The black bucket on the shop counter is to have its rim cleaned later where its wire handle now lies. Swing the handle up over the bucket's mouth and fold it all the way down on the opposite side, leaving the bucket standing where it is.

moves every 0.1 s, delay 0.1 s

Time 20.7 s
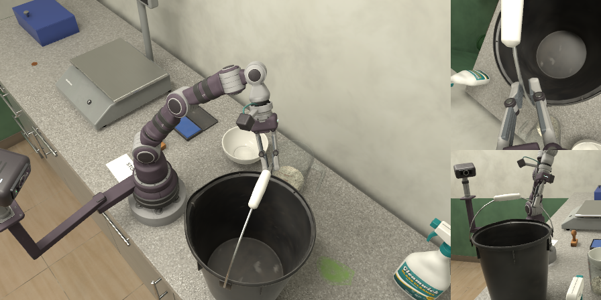C549 R524660378522586454404528507010e476646409

R497497495514488488500
R497497497510488488500
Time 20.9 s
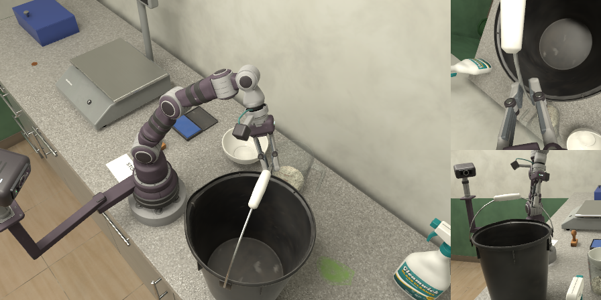C549 R524659376532589468406535502010e471644405

R496497498507490488500
R495498500503491488500
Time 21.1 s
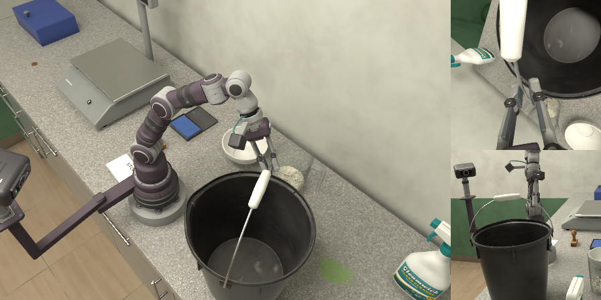C549 R523659376540588475409541498010e466642404

R493498502500494488500
R490499504497497488500
